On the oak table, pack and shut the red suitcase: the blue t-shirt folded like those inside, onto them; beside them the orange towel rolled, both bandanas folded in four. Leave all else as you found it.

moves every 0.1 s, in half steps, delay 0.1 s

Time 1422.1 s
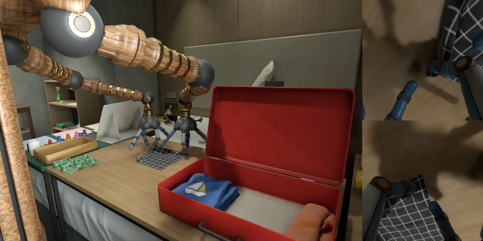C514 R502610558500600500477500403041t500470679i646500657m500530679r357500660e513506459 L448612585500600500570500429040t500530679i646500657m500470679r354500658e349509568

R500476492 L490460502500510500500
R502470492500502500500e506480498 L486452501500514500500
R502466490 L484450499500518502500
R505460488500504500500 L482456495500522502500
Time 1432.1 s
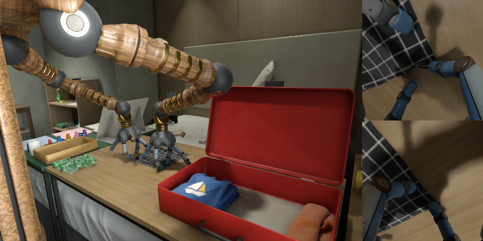C514 R472619522500600500453500412040t500470679i646500657m499529679r356500660e526510441 L426618559508598519464520409039t500529678i646500657m500470679r354500658e327508568

R495500480 L493504480t500510504
R495502478 L493504478
R495502476m501503501 L493506476t500510504
R495502476 L493506474
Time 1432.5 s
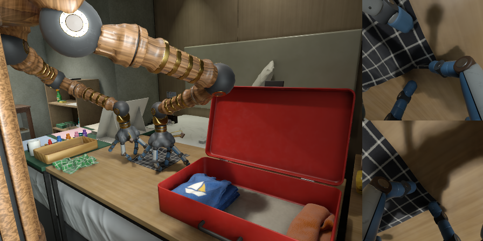C514 R470619517500600500453500412040t500470679i646500657m499530679r356500660e527510439 L424618555508598519463521409039t500529678i646500657m500470679r354500658e326509567

R495502476 L493506474
R493502476t500501500m502503502 L493506476
R493502476 L493506476t500511505
R495502476 L493508476
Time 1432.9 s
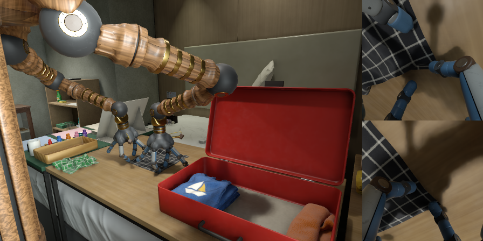C514 R469619513500600500453500412039t500471679i646500657m500529679r356500660e528511436 L423618550508598519463520409039t500529678i646500657m500470679r354500658e326510567

R495502476 L493508476
R495502476 L491508474
R495502476m501505502 L491508474
R495502476t500499500 L491508476t500513505
